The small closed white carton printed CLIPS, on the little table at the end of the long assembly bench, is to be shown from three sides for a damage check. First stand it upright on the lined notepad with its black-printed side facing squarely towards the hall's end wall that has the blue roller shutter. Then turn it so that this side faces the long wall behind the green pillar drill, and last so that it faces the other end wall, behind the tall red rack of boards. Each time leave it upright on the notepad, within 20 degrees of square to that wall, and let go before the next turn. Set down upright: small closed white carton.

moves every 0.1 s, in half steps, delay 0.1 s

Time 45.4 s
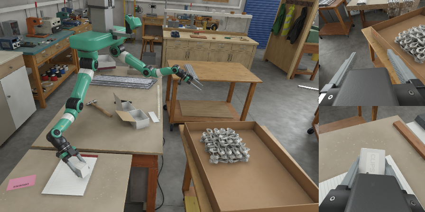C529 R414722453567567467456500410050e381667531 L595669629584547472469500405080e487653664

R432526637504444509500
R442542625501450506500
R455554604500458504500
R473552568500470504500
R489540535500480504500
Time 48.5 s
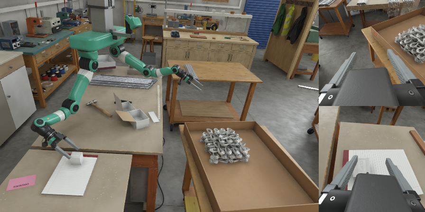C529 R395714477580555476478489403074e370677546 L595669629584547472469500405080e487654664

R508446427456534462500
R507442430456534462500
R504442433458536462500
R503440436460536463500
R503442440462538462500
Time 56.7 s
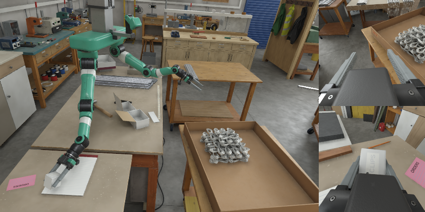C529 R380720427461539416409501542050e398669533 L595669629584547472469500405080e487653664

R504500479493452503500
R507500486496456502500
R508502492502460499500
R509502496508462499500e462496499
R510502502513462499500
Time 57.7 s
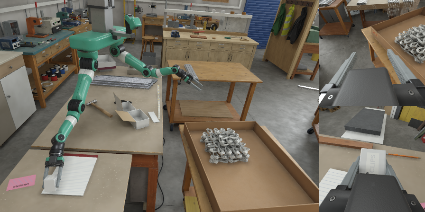C529 R384720423514544411401501485050e383671535 L595669629584547472469500405080e487654664

R532522549535512507500
R533530558533520506500
R530546561531526506500
R526560561527526506500
R518556542521518504500
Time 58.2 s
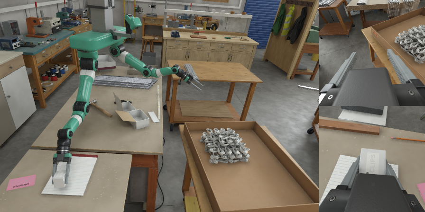C529 R391726434507567426400501491050e389677540 L595669629584547472469500405080e487654664

R510542524514510503500
R503522507
hold
R500502500502500499500
hold
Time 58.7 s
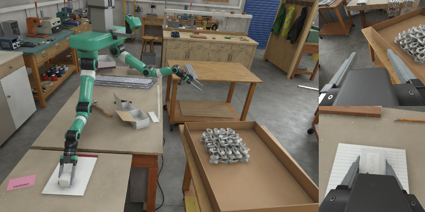C529 R393734440500574433400499500050e392678541 L595669629584547472469500405080e487654664

hold
hold
hold
R500502500500500500524
hold
hold
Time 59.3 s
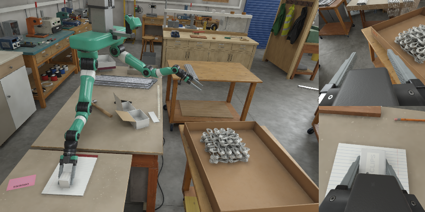C529 R393734440500574433400500500051e392678541 L595669629584547472469500405080e487654664

hold
R500496500498500501500
R500482500491500499500
R501462502483500501500
R501438502471500499500
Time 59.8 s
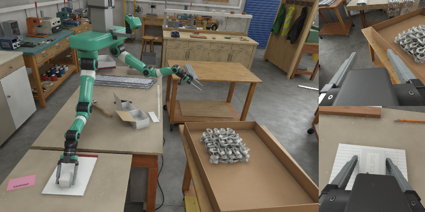C529 R393733440500573431400500500074e392678542 L595669629584547472469500405080e487654664

R502424504467500499500
R500424504467500499500
R500436504472500501500
R501460502481500502500
hold
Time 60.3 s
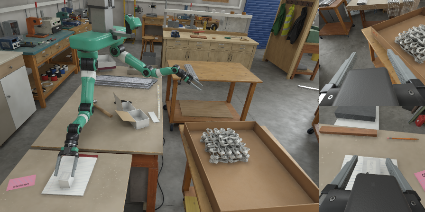C529 R393719441500557418400500500074e392685552 L595669629584547472469500405080e487654664

hold
R499498498
hold
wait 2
R499524498506500499500
R500548496511500500493
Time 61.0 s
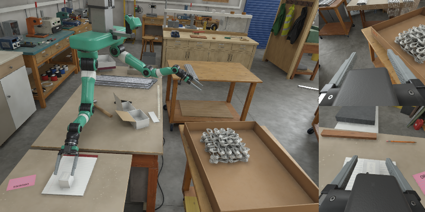C529 R393717440500555416400499500074e392686553 L595669629584547472469500405080e487654664

R499574494517500499500
R499584494521500498500
R500572496519500498500
R499550498513500499500
R500526500
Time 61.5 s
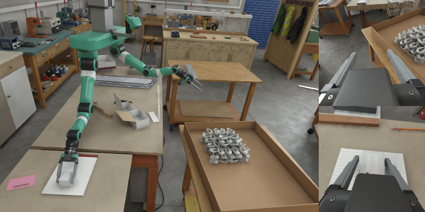C529 R393731439500564423400500500067e392683547 L595669629584547472469500405080e487654664

hold
hold
R499498498500500500482
hold
hold
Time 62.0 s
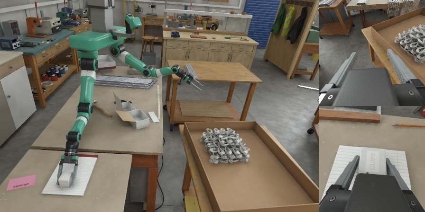C529 R393734439500565424400501500057e392681546 L595669629584547472469500405080e487654664

R500500500
R500500500500500500497
hold
R500498500500500500496
R500490500500500500509
R500478500
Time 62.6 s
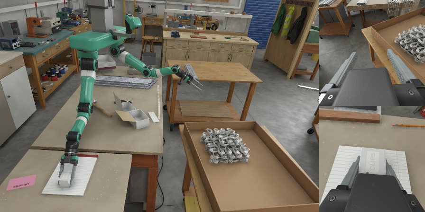C529 R393734439500566424400500500049e392681546 L595669629584547472469500405080e487654664

R500470500
R500468500
R500478500
hold
hold
